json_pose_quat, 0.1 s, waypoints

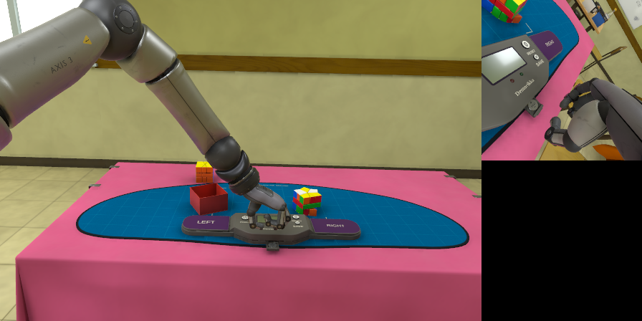R 428 -531 59, 0 0 -100, 1 -100 0, 9, tips 14 24 91, 15 55 91, 5 36 62, -9 34 55. Camera -243 -484 444, 95 2 -32, 3 -100 2
{"arm": {"position": [0.428, -0.531, 0.059], "rotation": [0.001, -1.000, -0.006, 0.002], "gripper": 0.009, "thumb": [0.014, 0.024, 0.091], "index": [0.015, 0.055, 0.091], "middle": [0.005, 0.036, 0.062], "ring": [-0.009, 0.034, 0.055]}}

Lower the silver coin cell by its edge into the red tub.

{"arm": {"position": [0.440, -0.539, 0.040], "rotation": [-0.003, -1.000, -0.010, 0.000], "thumb": [0.014, 0.024, 0.090], "index": [0.014, 0.055, 0.092], "middle": [0.005, 0.036, 0.063], "ring": [-0.009, 0.033, 0.055]}}
